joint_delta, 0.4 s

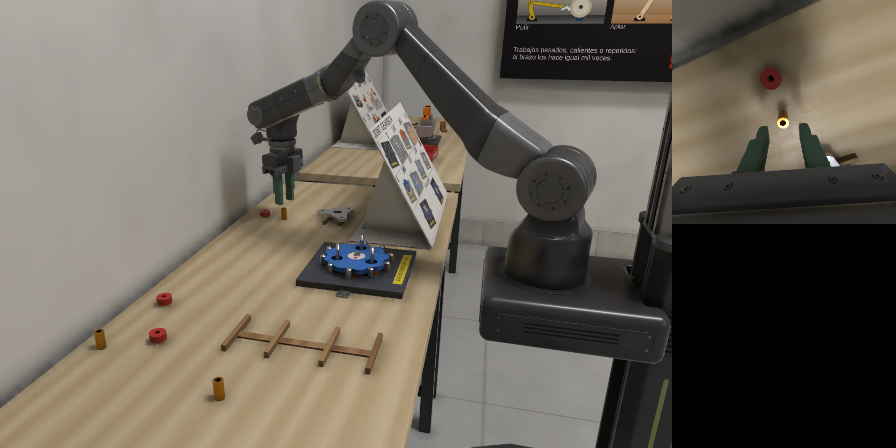R joints 16 60 53 0 67 1, 678 -243 60, -1 0 -100, -28 -96 0, 35. Torso joints 485. Base. Camera 184 1013 494, 26 -90 -35, -96 -27 0

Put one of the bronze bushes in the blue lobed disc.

R499504509497482503497 B500500500
